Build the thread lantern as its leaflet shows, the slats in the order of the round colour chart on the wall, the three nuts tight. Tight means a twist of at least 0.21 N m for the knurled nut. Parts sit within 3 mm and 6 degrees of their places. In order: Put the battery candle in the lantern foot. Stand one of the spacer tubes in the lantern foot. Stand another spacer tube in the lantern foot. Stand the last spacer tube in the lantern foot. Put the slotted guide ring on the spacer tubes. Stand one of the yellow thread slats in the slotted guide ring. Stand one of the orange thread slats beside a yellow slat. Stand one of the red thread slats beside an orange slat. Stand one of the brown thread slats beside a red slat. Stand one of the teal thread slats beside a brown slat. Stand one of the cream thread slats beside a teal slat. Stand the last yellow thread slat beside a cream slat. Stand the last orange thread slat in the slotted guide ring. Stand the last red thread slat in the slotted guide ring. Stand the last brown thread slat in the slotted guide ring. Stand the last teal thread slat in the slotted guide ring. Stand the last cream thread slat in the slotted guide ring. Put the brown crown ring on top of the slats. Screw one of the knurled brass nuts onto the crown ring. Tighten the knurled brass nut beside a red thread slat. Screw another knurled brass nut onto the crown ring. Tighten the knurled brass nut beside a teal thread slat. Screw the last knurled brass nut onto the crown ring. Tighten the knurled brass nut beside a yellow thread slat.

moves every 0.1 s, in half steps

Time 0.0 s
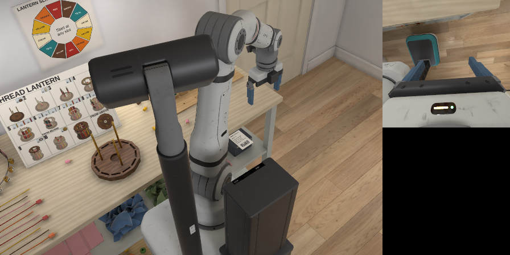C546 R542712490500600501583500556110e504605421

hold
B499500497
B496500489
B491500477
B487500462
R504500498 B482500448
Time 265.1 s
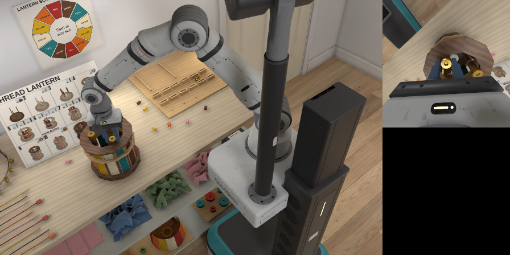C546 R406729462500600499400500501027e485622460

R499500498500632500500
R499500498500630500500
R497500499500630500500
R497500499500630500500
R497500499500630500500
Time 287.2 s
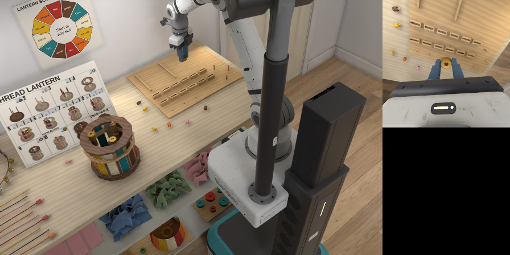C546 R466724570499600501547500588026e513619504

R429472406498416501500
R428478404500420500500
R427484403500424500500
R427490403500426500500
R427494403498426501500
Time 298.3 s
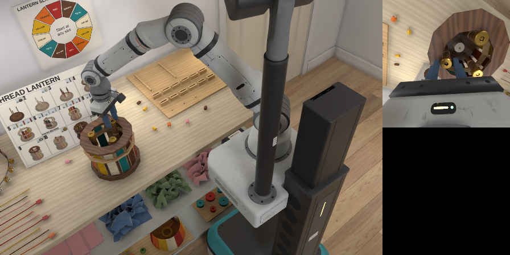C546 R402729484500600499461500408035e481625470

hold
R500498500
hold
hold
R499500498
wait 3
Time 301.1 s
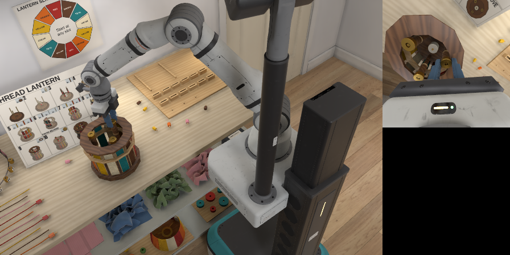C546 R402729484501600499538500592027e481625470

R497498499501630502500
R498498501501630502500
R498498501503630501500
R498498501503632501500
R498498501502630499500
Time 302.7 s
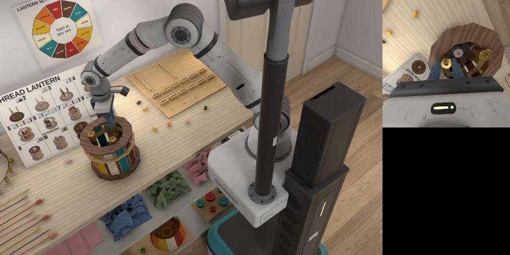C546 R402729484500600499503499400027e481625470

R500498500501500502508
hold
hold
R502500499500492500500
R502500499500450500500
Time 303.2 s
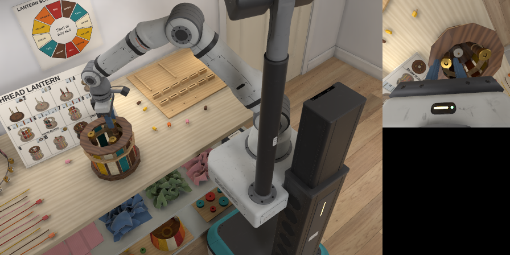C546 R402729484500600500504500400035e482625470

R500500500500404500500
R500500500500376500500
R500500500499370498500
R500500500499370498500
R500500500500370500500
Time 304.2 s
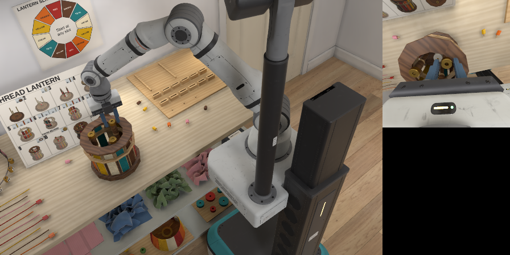C546 R402729484500600500584500554035e481625470

R500498500500370500500
R500500500500370500500
R500500500499370498500
R500500500499370498500
R500500500500370500500
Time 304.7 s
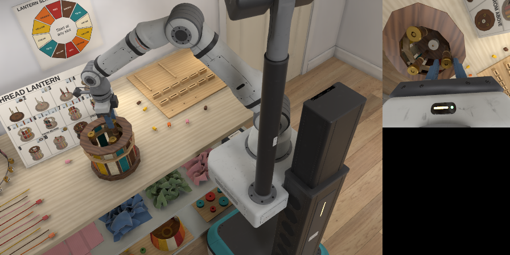C546 R402729484500600500488500599035e481625470

R500500500498370501500
R502498499498370501500
R500498500500370500500
R500500500500370500500
R500500500500368500500
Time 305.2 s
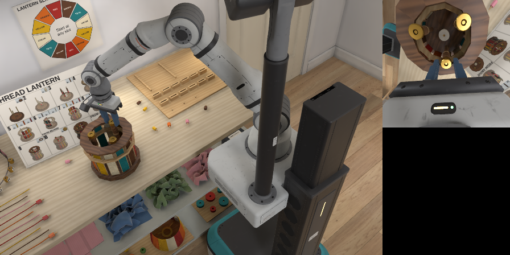C546 R402729484500600500405500532035e481625470

R500500500500368500500
R500500500500370500500
R500500500500370500500
R500500500500370500500
R500500500500378500500
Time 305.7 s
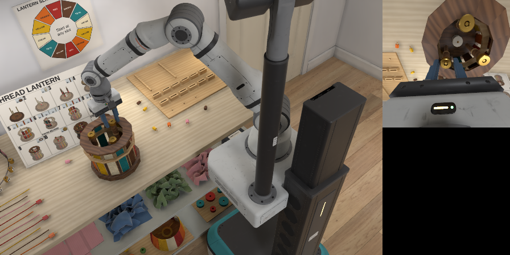C546 R402729484500600500431500428035e481625470

R500498500500420500500
R500498500500466500500
hold
hold
R500500500500500500486
hold
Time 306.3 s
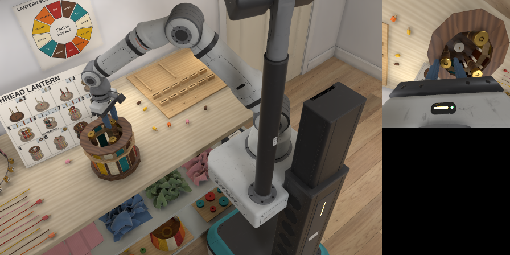C546 R402729484500600500461500408035e481625469

hold
hold
hold
hold
R502500499500508500492
R502500499500550500500
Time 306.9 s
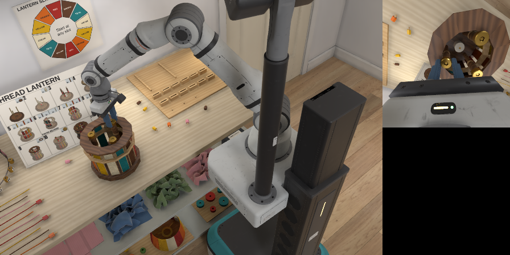C546 R402729484500600500459500409027e481625469

R502500499500598500500
R501500497500626500500
R501500497500630500500
R501500497500630500500
R499500498500632500500
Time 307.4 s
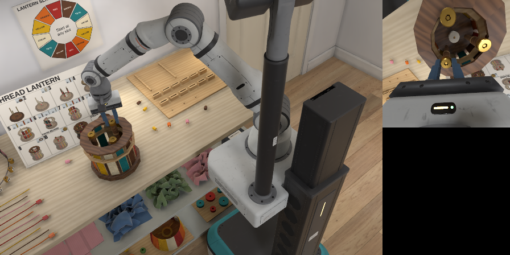C546 R402729484500600500402500482027e481625470

R499500498500632500500
R499500498500632500500
R499500498502632499500
R499500498502632499500
R499500498503632501500
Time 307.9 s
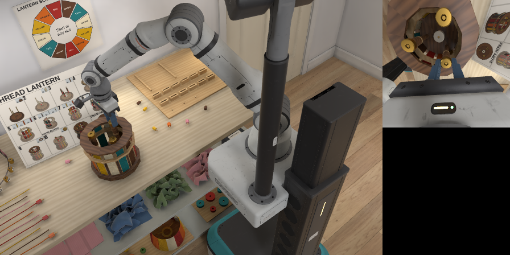C546 R402729484501600500441501581027e481625470

R499500498501632502500
R499500498501632502500
R497500499501632502500
R497500499501630502500
R497500499501630502500
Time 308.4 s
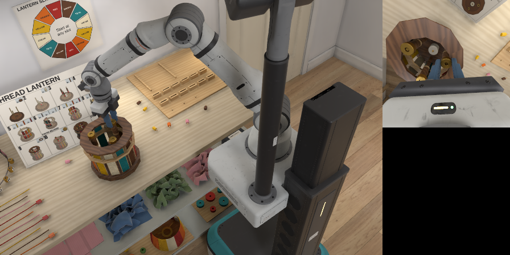C546 R402729484500600499548501587027e481625470

R498500501502630499500
R498500501502630499500
R498500501502630499500
R498498501503632501500
R500498500503632501500
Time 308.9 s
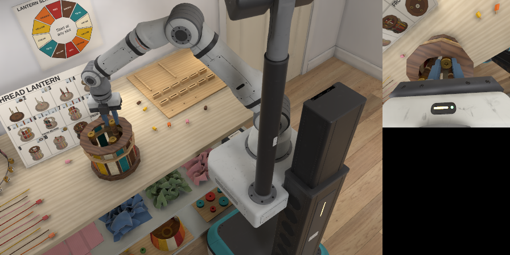C546 R402729484500600499600500494027e481625470

R500498500503630501500
R500498500500630500500
R500498500501630502500
R500498500501630502500
R500498500500622500500
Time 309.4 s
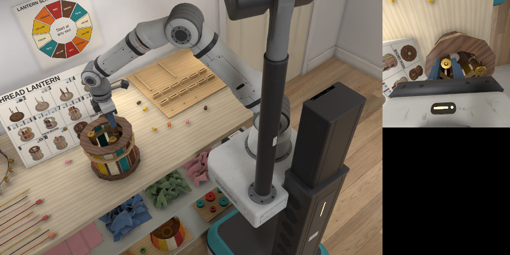C546 R402729484500600499538499408027e481625470

R500498500500582500500
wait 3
R500498500500500500514
R500498500500500500508
hold
hold
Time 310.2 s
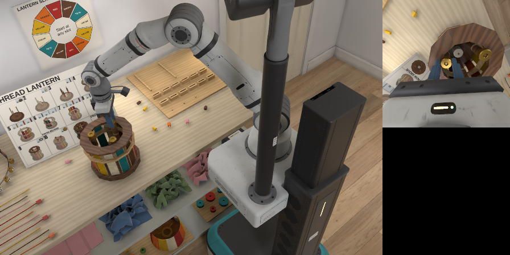C546 R402729484500600499503499400027e481625470

hold
hold
R502500499
hold
R502500499500474500500
R500500500500426500500
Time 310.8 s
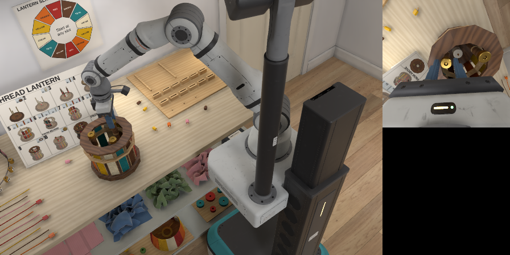C546 R402729484500600499514499401035e481625470

R500500500500386500500
R500500500500372500500
R500500500500370500500
R500500500500370500500
R500500500500370500500
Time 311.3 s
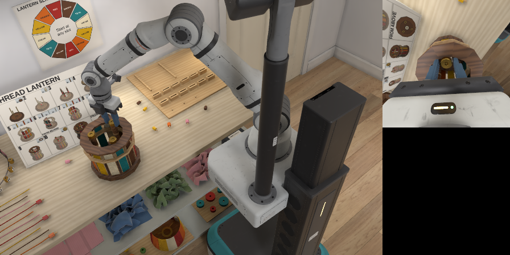C546 R402729484500600500595500468035e481625469

R500500500499370498500
R500500500499370498500
R500500500497370499500
R500500500498370501500
R500498500500370500500
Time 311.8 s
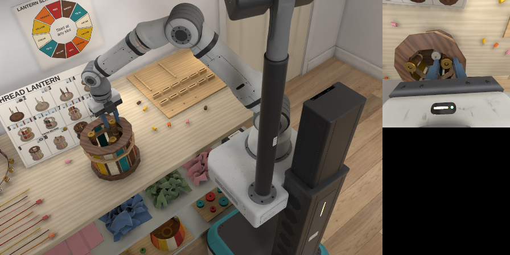C546 R402730484500600499570501571035e481625470

R500498500500370500500
R500500500499370498500
R501500502499396498500
R500500500500444500500
hold
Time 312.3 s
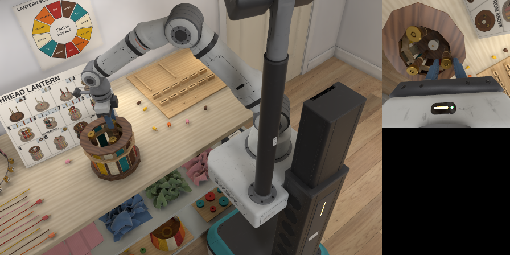C546 R401729484500600500497500600035e481625470

hold
R500500500500500500500
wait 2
R502500499500500500487
hold
R500498500
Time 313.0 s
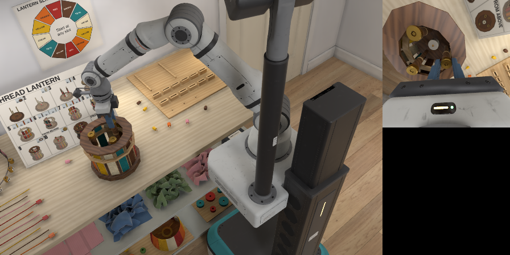C546 R402730484500600500497500600027e481625470

hold
R500498500500508500500
R500498500500546500492
R500498500500588500500
R500498500500614500500
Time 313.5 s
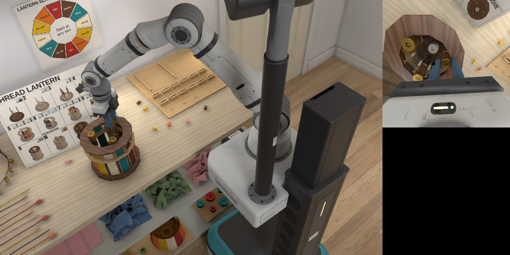C546 R402730484500600500535500594027e481625470

R500498500500618500500
R500498500500620500500
R499498498502620499500
R499498498502620499500
R499498498503618501500
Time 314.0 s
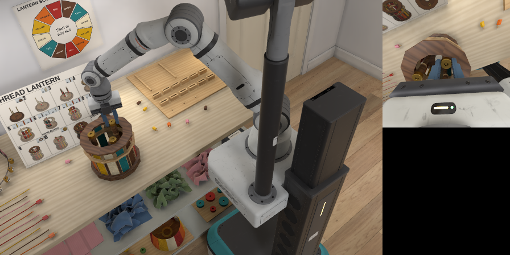C546 R402730484500600499598500518027e481626470

R499498498503620501500
R499498498500620500500
R500498500500620500500
R500498500501622502500
R500500500502622499500
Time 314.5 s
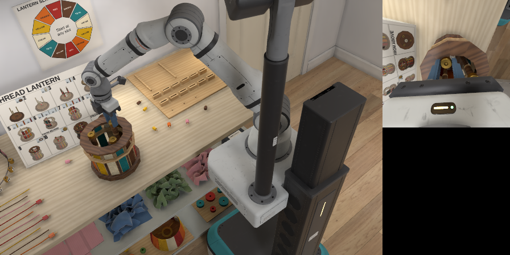C546 R402729484500600500567500425027e481625470

R500500500500614500500
R500500500500576500500
hold
R500500500500506500500
R500500500500502500504
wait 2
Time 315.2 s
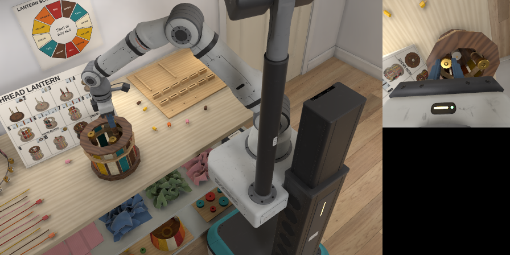C546 R402729484500600500529500404026e481625470

hold
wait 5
R500502500500526500500
R500502500500546500500
R500502500500540500500
R500500500500520500490
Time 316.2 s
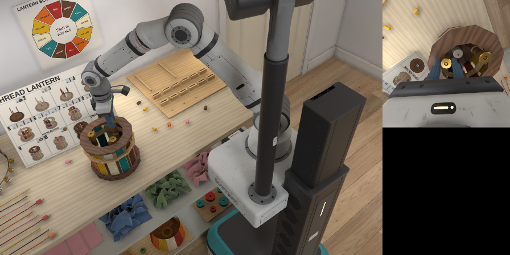C546 R402730484500600499508499400027e481625470

hold
hold
hold
hold
hold
R502500499500502500523
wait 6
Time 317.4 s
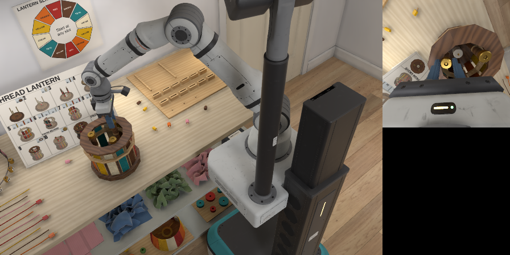C546 R402730484500600499507499400035e481625470

hold
hold
hold
R500492500
R500478500
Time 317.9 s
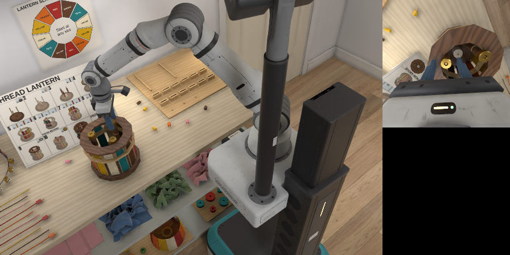C546 R402729484500600499506499400050e481625470

R500450500
R504420500
R521404496
R541402492
R568418487
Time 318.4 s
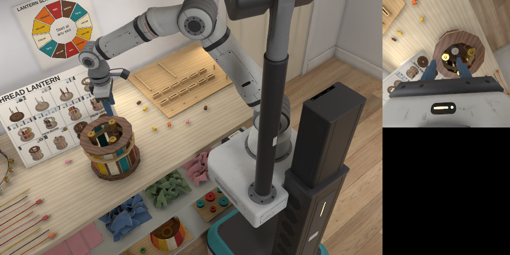C546 R407709483499600499506499400050e491618468

R588440484
R601460482
R604472480
R590482483
R566488488
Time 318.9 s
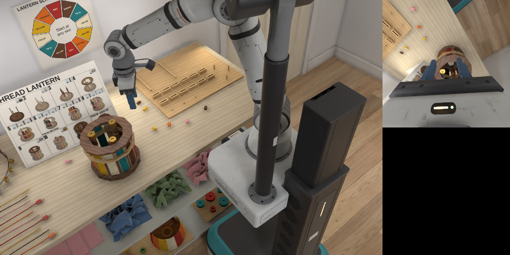C546 R430700478499600500506500400050e514607464

R537494494
hold
hold
hold
hold
R502500499
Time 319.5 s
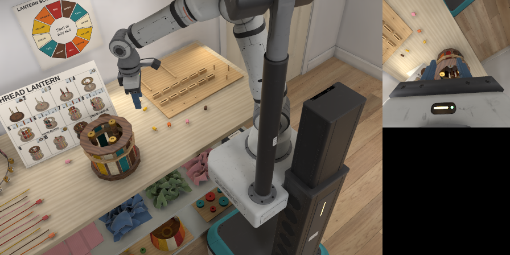C546 R433700478500600499506499400050e518606463

hold
hold
hold
hold
hold
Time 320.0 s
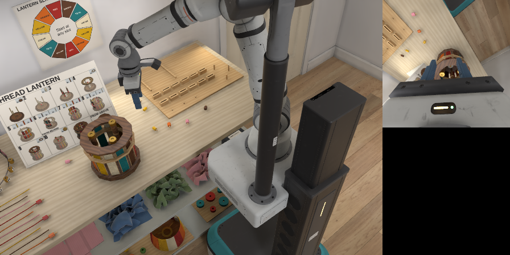C546 R434700478500600499506499400050e518606463

hold
hold
hold
hold
hold
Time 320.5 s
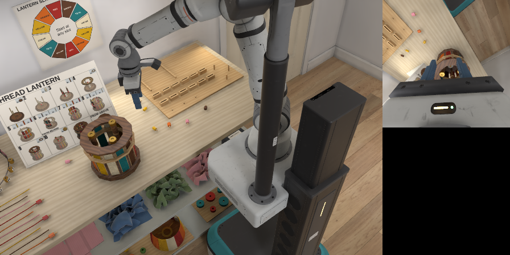C546 R434700478500600499506499400050e518606463

done
